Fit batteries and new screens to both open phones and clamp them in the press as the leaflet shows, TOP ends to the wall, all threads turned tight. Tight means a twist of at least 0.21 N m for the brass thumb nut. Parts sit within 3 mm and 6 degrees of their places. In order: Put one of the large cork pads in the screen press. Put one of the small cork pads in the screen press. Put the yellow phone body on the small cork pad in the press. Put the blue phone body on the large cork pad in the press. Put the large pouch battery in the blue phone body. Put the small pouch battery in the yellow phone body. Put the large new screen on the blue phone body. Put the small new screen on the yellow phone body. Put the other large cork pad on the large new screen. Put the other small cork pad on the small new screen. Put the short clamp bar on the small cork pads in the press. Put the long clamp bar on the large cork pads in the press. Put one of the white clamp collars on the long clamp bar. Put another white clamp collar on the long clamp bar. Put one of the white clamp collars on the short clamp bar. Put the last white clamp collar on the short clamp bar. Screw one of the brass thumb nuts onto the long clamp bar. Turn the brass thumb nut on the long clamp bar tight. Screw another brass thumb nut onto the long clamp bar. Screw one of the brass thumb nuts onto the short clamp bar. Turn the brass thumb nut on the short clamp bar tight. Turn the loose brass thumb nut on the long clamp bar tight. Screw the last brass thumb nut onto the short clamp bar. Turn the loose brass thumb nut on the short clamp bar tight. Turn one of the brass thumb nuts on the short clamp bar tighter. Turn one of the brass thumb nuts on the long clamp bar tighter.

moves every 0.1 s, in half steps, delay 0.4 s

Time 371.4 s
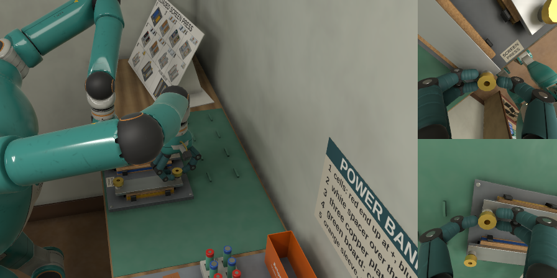C536 R478709495500600500426500433027t500477630i512521630m488521630e467629423 L430708512500600500468500405027t500523630i512478630m488479630e424616578

R500500500499384498500e501506497 L500500500500382500500e496484491
R500500500501382497500 L501500502501382502500
R500500500502382499500 L500500500501382502500e496482486
R500502500500382500500 L500500500502382499500
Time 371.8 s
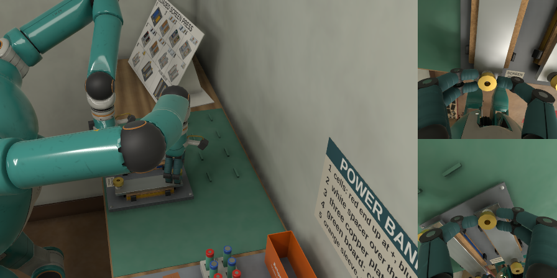C536 R478709494499600500506500400027t500477630i512521631m488521630e468632422 L430708512500600500554500416027t500523630i512478630m488479630e423613577

R500500500500382500500e502510499 L500498500502384499500
R500500500500384500500 L500500500501384502500
R500500500499384498500 L500500500500382500500i500504500m500504500e495480485
R500502500499382498500 L500500500500382500500i500505500m500505500
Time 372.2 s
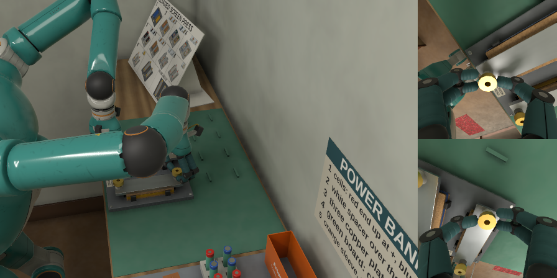C536 R478709495500600500582500443027t500477630i512521631m488521630e468635421 L430708512500600500600500490027t500523630i512478630m488479630e422609574

R500500500500382500500t500505500i500496500m500496500e501506497 L500500500500390500500m500505500
R500500500500382500500t500506500i500495500m500495500 L500500500501432502500i500505500m500505500
R500498500500390500500i500495500 L500500500500476500500i500505500m500500499
R502500499500432500500t500499499i500495500m500495500 L500500500500496500500m500499500
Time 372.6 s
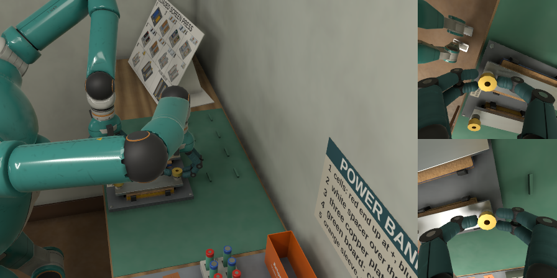C536 R478709495500600500596500528027t500477630i512521631m488521630e469637421 L430708512500600500570500571026t500523630i512480630m488480630e421605571

R502500499500476500500t500500499i500499500m500499500 Lt500498499i500500499m500501499
Rt500502498i500498499m500499499 Lt500496498i500501499m500504499
Rt500504498i500498498
R500502500500510500500 L501500502500508500500
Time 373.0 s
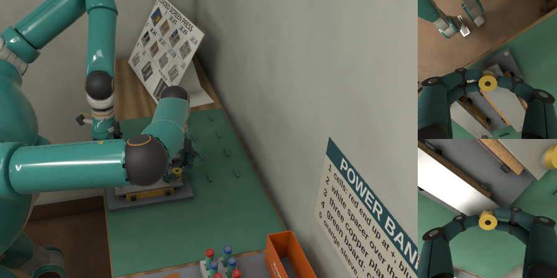C536 R477709494500600500545500589020t500480630i512518631m488517631e469639420 L430708512500600500535500594021t500523630i512485631m488483631e421604570

R500500500500550500500t500504498i500496498m500498499e499490503 L501500502500550500500i500502499e502504504
R500500500500594500500t500504499 L500500500500594500500t500497499i500503499
R501500502500614500500 L500500500499614498500
R501500502500618500500 L500500500497618499500e503520516
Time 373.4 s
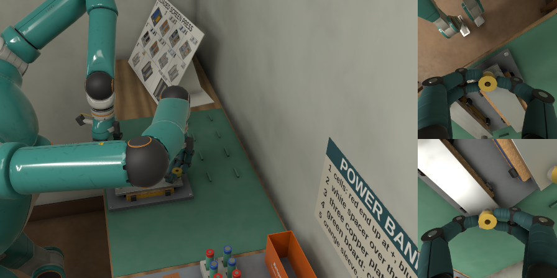C536 R478709494500600500541500591020t500480629i512517631m488516630e469639420 L430708512500600500536500593020t500521629i512485630m488484630e421604571

R500500500500618500500m500497499e498488501 L500500500498618501500m500504499
R500500500501616502500t500505498i500496498 L500500500500616500500t500496498i500503498m500504498
R503500501501618502500 L500500500499618498500e503514512
R503500501500620500500 L500500500499620498500t500494498i500505498m500505498
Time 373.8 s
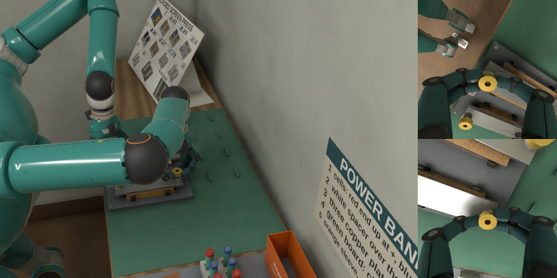C536 R477709494500600500590500543019t500480629i512517630m488516630e469637421 L430708512500600500588500548019t500521629i512485630m488484630e422608573

R500500500500618500500e497484503 L500500500500618500500
R502500499500616500500 L500500500500618500500
R502500499500618500500 L499500498500618500500e504512505
R502500499500618500500 L499500498500616500500
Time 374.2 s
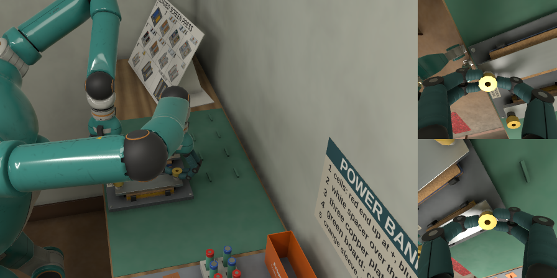C536 R477709494500600500590500456018t500480629i512517630m488515630e468635421 L430708512500600500592500462019t500521629i512486630m488484630e423612576

R500500500501618502500 L499500498498618501500e502510508
R500500500501618502500 L499500498498620501500
R502500499500618500500e496482506 L499500498499618498500
R500500500498618501500 L497500499497618499500
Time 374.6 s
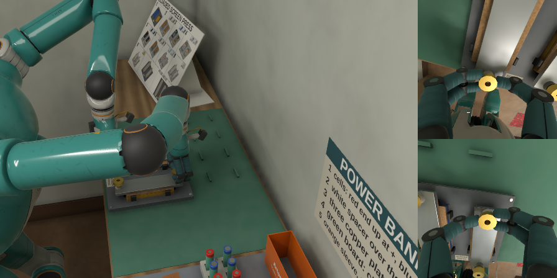C536 R477709494500600500522500402018t500481629i512517630m488515630e468632422 L430708512500600501528501404018t500520629i512486630m488485630e424615578

R500500500499618503500 L497500499498618501500e501508506
R500500500501618502500 L498502501500618500500
R500500500500616500500 L497500499499616498500
R500500500500618500500e494480507 L498500501500616500500e503512505
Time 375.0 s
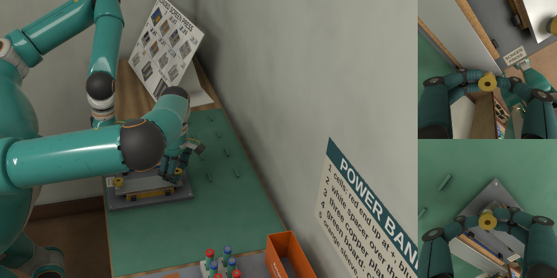C536 R478709494500600500437500422018t500481629i512517630m488516630e467629423 L430708512500600500442500419018t500520629i512486630m488485630e424619580

R498500501500618500500 L498502501500618500500
R498500501501618502500 L497500499500620500500e503508501
R498500501501618502500 L498500501498618501500
R499500503501612502500t500503499i500496499 L498502501498612501500t500496498i500503498m500504498e500506504
